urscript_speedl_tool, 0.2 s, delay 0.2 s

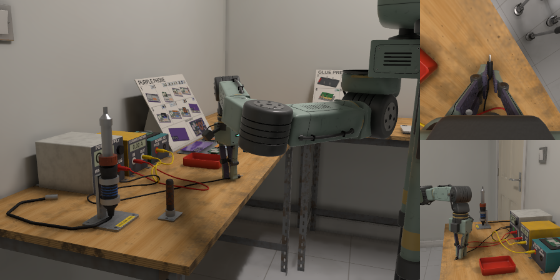R 63 340 1114, 6 100 3, 51 0 -86, 11. Base. Camera 1121, 0 21 98, 100 0 0

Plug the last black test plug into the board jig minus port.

speedl(in_tool([0.003, 0.000, -0.040, 0.00, 0.00, 0.00]), a=5)
rq_move(255)
set_base([0.000, 0.000, 0.00])
